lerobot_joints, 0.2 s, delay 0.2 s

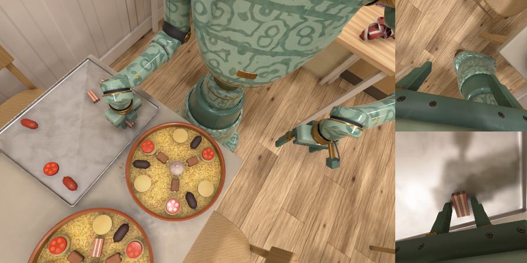R joints -9 -4 25 111 141 120 56, 263 -354 771, 0 0 -100, -84 54 0, 38. L joints 32 52 -59 128 87 -114 103, 301 217 890, 0 -1 -100, 0 -100 1, 110. Torso joints 402. Base. Camera 554 -181 1518, -36 10 -93, -12 98 15
{"right_j1.pos": -8.9, "right_j2.pos": -4.3, "right_j3.pos": 25.2, "right_j4.pos": 110.9, "right_j5.pos": 141.0, "right_j6.pos": 120.0, "right_j7.pos": 56.4, "right_grip.pos": 34, "left_j1.pos": 32.4, "left_j2.pos": 51.7, "left_j3.pos": -59.5, "left_j4.pos": 128.3, "left_j5.pos": 87.3, "left_j6.pos": -114.0, "left_j7.pos": 102.7, "left_grip.pos": 100, "t1.pos": 401.6, "forward.pos": 0.0, "left.pos": 0.0, "turn_left.pos": 0.0}

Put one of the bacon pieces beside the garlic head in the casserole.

{"right_j1.pos": -8.8, "right_j2.pos": -4.1, "right_j3.pos": 25.0, "right_j4.pos": 111.3, "right_j5.pos": 140.7, "right_j6.pos": 120.8, "right_j7.pos": 56.3, "right_grip.pos": 19, "left_j1.pos": 32.4, "left_j2.pos": 51.7, "left_j3.pos": -59.5, "left_j4.pos": 128.3, "left_j5.pos": 87.3, "left_j6.pos": -114.0, "left_j7.pos": 102.7, "left_grip.pos": 100, "t1.pos": 401.6, "forward.pos": 0.2, "left.pos": 0.1, "turn_left.pos": 0.0}
